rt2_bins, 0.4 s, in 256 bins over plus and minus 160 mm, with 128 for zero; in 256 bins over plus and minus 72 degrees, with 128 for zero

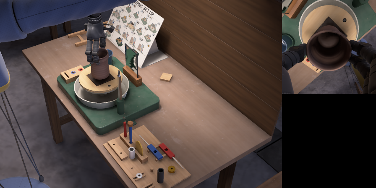R 597 -44 1038, 1 -1 -100, -75 -66 0, 81, tips 0 -55 177, 15 49 178, -15 49 178. Base. Camera -58 -1430 2106, 41 64 -65, 84 -54 0

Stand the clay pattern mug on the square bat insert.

0 129 126 123 130 128 128 144 128 128 128 128 128 128 128 128 128 128 128 128
